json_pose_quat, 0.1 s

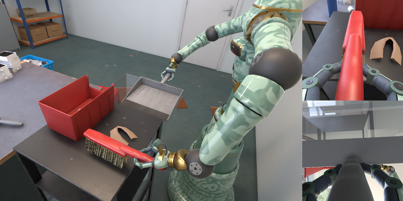R 387 7 249, 0 91 -42, -100 0 0, 15, tips 0 -14 94, 0 12 95. L 263 553 300, 91 1 -41, 1 -100 0, 15, tips 0 13 94, 0 -13 95. Camera 126 835 720, 31 -75 -58, -90 -42 8
{"right": {"position": [0.387, 0.007, 0.249], "rotation": [0.383, -0.595, 0.595, 0.381], "gripper": 0.015, "thumb": [0.000, -0.014, 0.094], "index": [0.000, 0.012, 0.095]}, "left": {"position": [0.263, 0.553, 0.300], "rotation": [0.002, -0.839, -0.004, -0.543], "gripper": 0.015, "thumb": [0.000, 0.013, 0.094], "index": [0.000, -0.013, 0.095]}}

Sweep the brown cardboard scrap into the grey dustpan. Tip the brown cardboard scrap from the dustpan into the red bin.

{"right": {"position": [0.387, 0.007, 0.250], "rotation": [0.386, -0.594, 0.593, 0.382], "gripper": 0.000, "thumb": [0.000, 0.018, 0.069], "index": [0.000, -0.028, 0.044]}, "left": {"position": [0.262, 0.546, 0.287], "rotation": [0.000, -0.845, 0.000, -0.535], "gripper": 0.000, "thumb": [0.000, -0.018, 0.072], "index": [0.000, 0.027, 0.039]}}
